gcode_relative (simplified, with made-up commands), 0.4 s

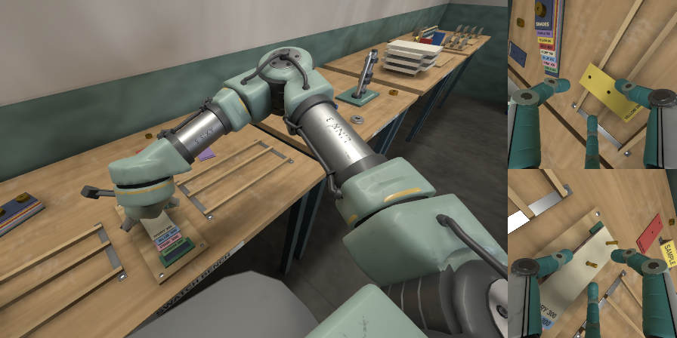R 515 -3 50, 58 11 -80, 51 -82 26, 62, tips 0 -40 146, 33 19 146, -33 21 146. L 467 333 79, 50 7 -87, -30 -92 -25, 72, tips 0 44 146, 38 -22 146, -38 -22 147. Base. Camera 96 -43 465, 63 -40 -67, -53 -85 0

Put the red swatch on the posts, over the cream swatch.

T1 G91 G1 X2.1 Y0.2 Z8.7 A0.0 B0.0 C0.0 S66.8
T1 M100 (thumb) 0.0 1.0 0.0
T2 G91 G1 X0.0 Y0.0 Z0.0 A0.0 B0.0 C0.0 S72.1
